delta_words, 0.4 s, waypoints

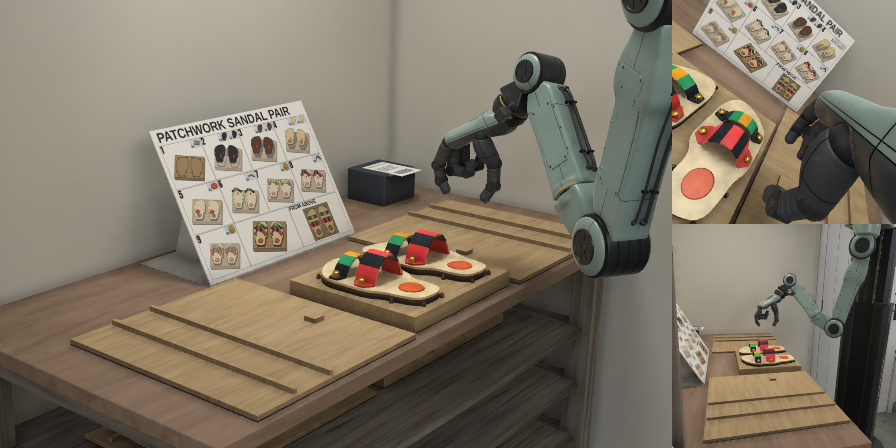R 243 513 1886, -1 100 1, -78 -1 63, 42, tips 19 14 143, 19 98 145, 8 52 90, -13 49 79. Base. Camera 673, 0 29 96, 100 -1 0

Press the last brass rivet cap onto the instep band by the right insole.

R right 7 up 3 tipaway 0 open 1t500500500i501500500m500500499r500501499 B500500500
